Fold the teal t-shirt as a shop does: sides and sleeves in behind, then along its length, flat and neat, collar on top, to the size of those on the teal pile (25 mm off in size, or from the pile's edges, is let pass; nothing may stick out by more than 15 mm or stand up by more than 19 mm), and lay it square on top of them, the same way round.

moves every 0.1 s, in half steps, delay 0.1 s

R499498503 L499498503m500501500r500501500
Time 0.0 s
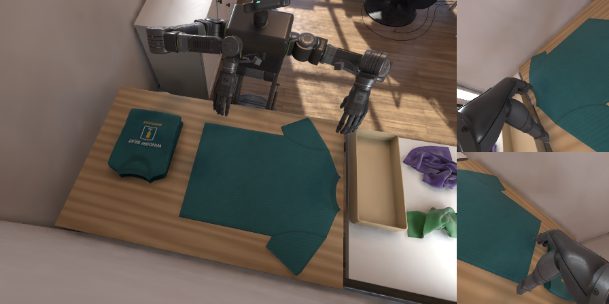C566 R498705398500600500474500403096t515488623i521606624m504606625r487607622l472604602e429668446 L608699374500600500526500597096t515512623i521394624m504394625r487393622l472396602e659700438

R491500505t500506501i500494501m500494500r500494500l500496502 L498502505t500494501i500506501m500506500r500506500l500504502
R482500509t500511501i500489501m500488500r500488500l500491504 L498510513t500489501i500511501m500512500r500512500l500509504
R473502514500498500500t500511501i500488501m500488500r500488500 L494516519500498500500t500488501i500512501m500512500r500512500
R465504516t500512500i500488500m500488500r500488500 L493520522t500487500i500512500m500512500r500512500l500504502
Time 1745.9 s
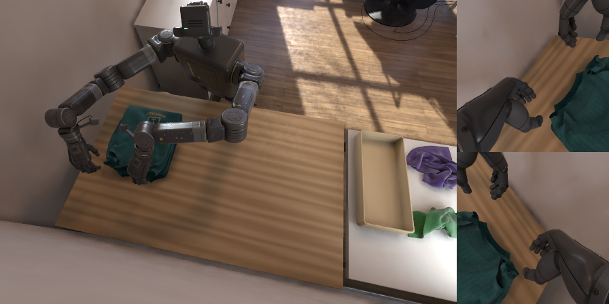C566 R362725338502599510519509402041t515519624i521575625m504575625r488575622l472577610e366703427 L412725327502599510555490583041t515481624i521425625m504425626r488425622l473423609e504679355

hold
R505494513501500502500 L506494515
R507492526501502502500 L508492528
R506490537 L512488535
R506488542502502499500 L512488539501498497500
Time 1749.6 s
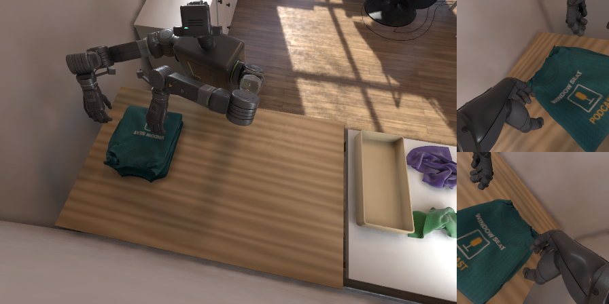C566 R369712388499599514508514401041t515519624i521575625m504575625r488575622l472577610e346707463 L427712377507599512552486585051t515493626i519411627m505443612r488440614l474433607e510662362

Li497488497m501507472r502513464l503521458
Ll501506470
Li500498499m500500496
Lr500499495l501499495
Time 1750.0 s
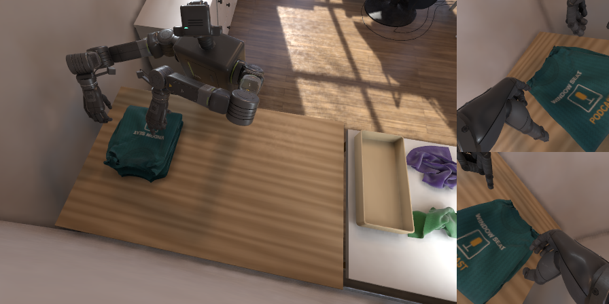C566 R369712388499599514508514401041t515519624i521575625m504575625r488575622l472577610e346707463 L427712377507599512552486585071t515511623i515395624m506456576r490461571l478462564e510662362

Rt500499500i500501500m500499500
Rt500493501i499509502m500491497r500495498l500499500 Ll500500499
Rt500482501i497519501m501476479r501481487l503484496
Rt500475500i495526499m502470459r502466464l506467481
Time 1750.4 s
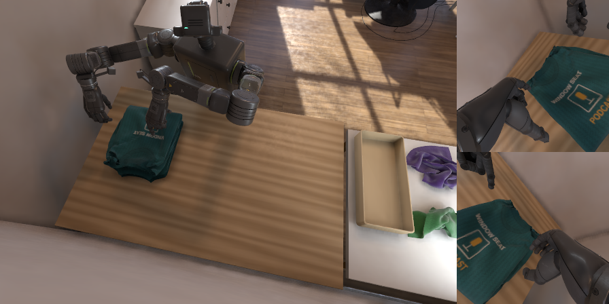C566 R369712388499599514508514401045t515515625i520580627m504569623r488571620l472576609e346707463 L427712377507599512552486585072t515512623i515395624m506456574r490460567l479461559e510662362

Rt500476498i495521497m501480459r502472455l506466463
Ri497512497m501493472r502486464l503479460
Rr501498483l500495472
Rm500500495l500500486
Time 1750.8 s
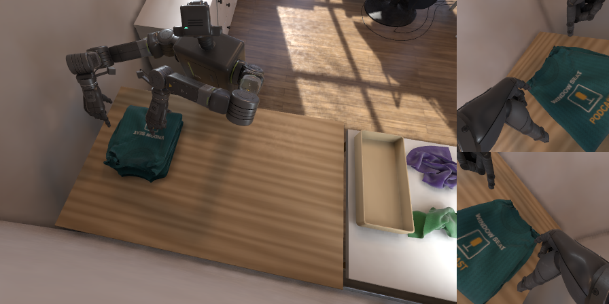C566 R369712388499599514508514401069t515490624i515604624m506543579r490539575l479539574e346707463 L427712377507599512552486585072t515512623i515395624m506456574r490460567l479461559e510662362

Rr500501495l501501494
hold
hold
hold
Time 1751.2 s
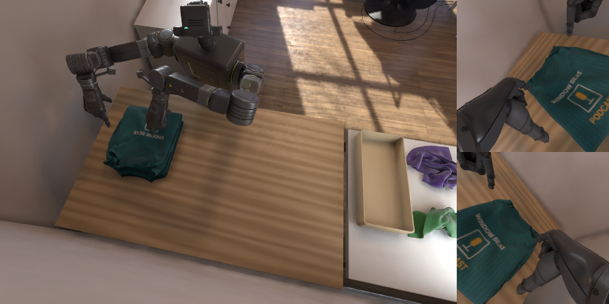C566 R369712388499599514508514401071t515488623i515605624m506543574r490540567l479539560e346707463 L427712377507599512552486585072t515512623i515395624m506456574r490460567l479461559e510662362

hold
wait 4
R503498489499500498500t500507502i500498501 L499498489t500493502i499508502
R504498478498498496500t500512502i500493502 L495500478499500503500t500487502i499514502
R506502468498498496500t500515501i500489501 L491502471500500504500t500484501i500517501e506508494
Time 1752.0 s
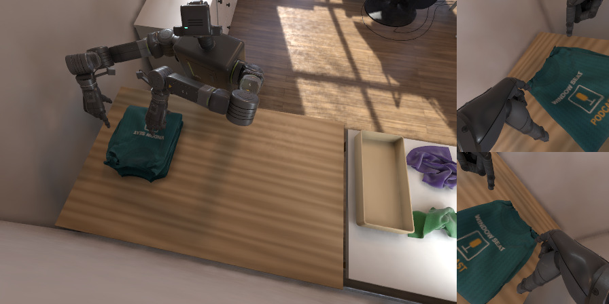C566 R370712386500599513509513401064t515494625i515603625m506543574r490540567l479539560e346708462 L426712375506599512552487585062t515506625i515402625m506456574r490460567l479461559e510663361

R505502463498498496500t500511500i500488501 L489504467501500506500i500512500e506508494
R504504460497498495500t500509500i500489500 L488504464499500507500t500491499i500511500
R504504457494498494500t500510500i500488500 L488506461499502507500t500490500i500513500
R505510454494498494500t500513500i500489500 L486510457499502507500t500487500i500511500
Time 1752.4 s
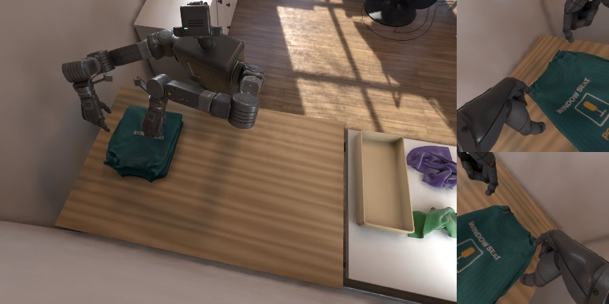C566 R370714378503599512511512401045t515506625i515589626m506543574r490540567l479539560e348708457 L423714368503599512552489584042t515493624i515417625m506456574r490460567l479461559e511665360

R506510452496496493500i500489500 L484510457500500509500t500494500i500504500r500500499
R506512452496496493500t500501500i500497500 L483512455498500510500t501484498i502514498m500500498r500500497l500500498
R508514451494498494500t501513498i501485498m500500498r500500498l500500498 L483514455498500510500t500499500i500502500m500500501r500500499l501500500
R507516453496498493500t500501500i500496500m501500500r500500499l499500500 L484516457500500509500i500501500m500500501r500500501l500500501
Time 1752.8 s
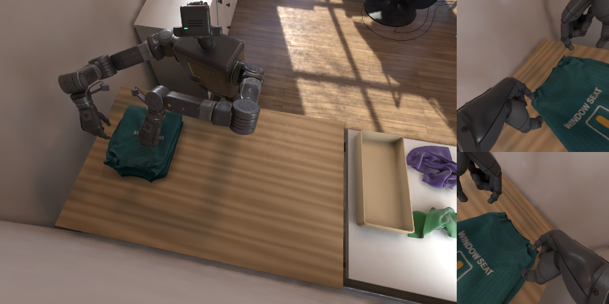C566 R371716368508599509514508401030t515516625i515578626m506543574r490540567l479539560e350710451 L419717358497599512554492584020t515479624i516430625m506457573r490460565l478461558e512670357

R507518453496498493500i500499500l500500501 L482518457501500511500t500503501i499494501e500520491
R508520455495498491500t500497500m500500501l500500501 L483520459499502512500
R509522457495496491500i499501500 L484522461498500510500
R508524460496498493500 L486524465500500509500
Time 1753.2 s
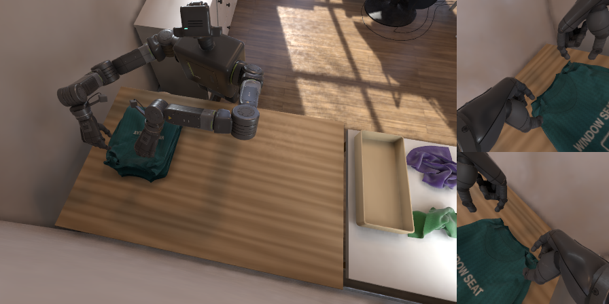C566 R372721357515599507516505401025t515519624i515575625m506543574r490540566l479539560e354712444 L414721348490599512555496584025t515481625i515426626m506457574r490460566l478461560e512674355

R508524464496498493500 L486524469500500509500
R508524468496498493500 L488524473499500507500
R507520471497498495500 L489522474499500507500
R505520475498498496500 L489520479499500507500
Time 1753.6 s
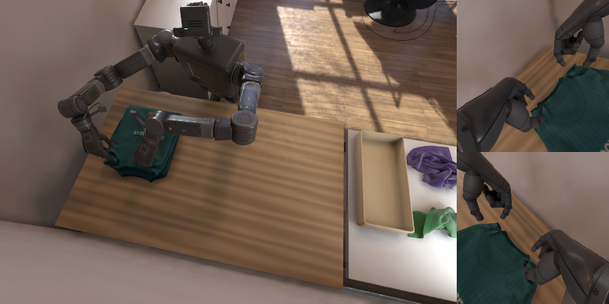C566 R374727348520598505518501402024t515519624i515574625m506543574r490540566l479539560e358715438 L410727341484598512555499584025t515481625i515425626m506457574r490460566l478461560e512681353

R506516481498500496500 L493516483500500504500
R504508491 L498508492
hold
L501498502
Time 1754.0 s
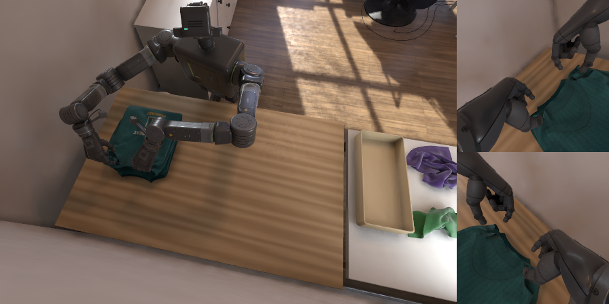C566 R374730345522597505518501402024t515519624i515574625m506543574r490540566l479539560e359716437 L409730338482598512555499584025t515481625i515425626m506457574r490460566l478461560e511683352

hold
R503498501
hold
R496500500 L504500498
R485502497499500503500 L505504493499500498500
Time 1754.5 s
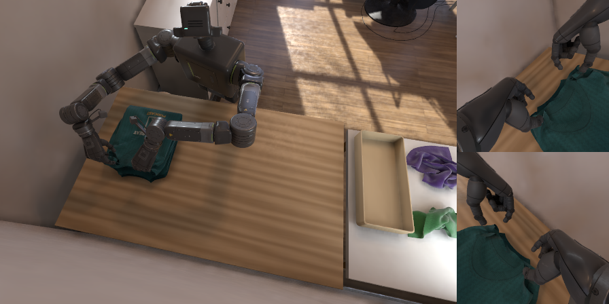C566 R374730345522597504518500402024t515519624i515574625m506543574r490540566l479539560e359716437 L409730338482598512555500584025t515481625i515425626m506457574r490460566l478461560e511683352

R477504494498500505500 L505506488496498497500
R476506493498502505500 L505508488496498497500
R478506493498502505500 L505508488498498496500
R478508493498502505500 L505510488497498495500
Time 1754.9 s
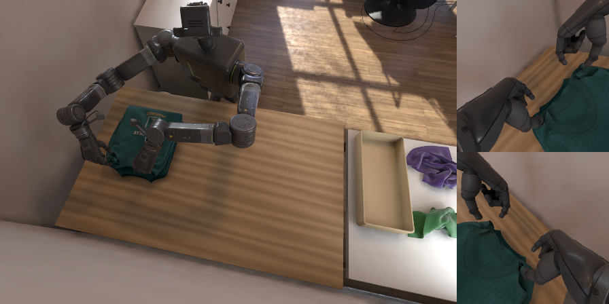C566 R370731344519598504518500402024t515519624i515574625m506543574r490540566l479539560e359716436 L410732336483598511554500584025t515481625i515425626m506457574r490460566l478461560e511684352

R481508494498502505500 L504510491497498495500
R482508496498502505500 L505510493497498495500
R485508497498500505500 L507510492
R489510497500500504500e502494499 L505512493496500497500
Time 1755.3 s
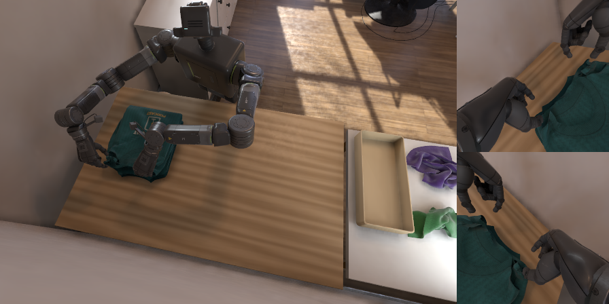C566 R365733342516599502516500401024t515519624i515574625m506543574r490540566l479539560e360716436 L410734333487599509553499585025t515481625i515425626m506457574r490460566l478461560e510685352

R492510498500502504500 L504512495495498496500
R494508497499502507500 L504512498497498495500
R497512499498502505500 L502512499498498496500
R502514499 L502514499e494500501
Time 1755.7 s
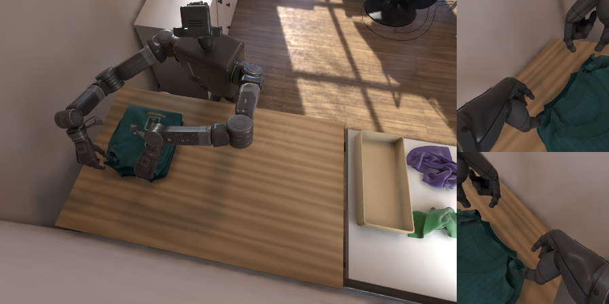C566 R362736341512599502516500401024t515519624i515574625m506543574r490540566l479539560e360715436 L411737332490599506552500585025t515481625i515425626m506457574r490460566l478461560e509685352

R500514500 L503516501499500498500
R503516501501500502500 L502516504
R503518501 L502520504
R504520500 L503520501
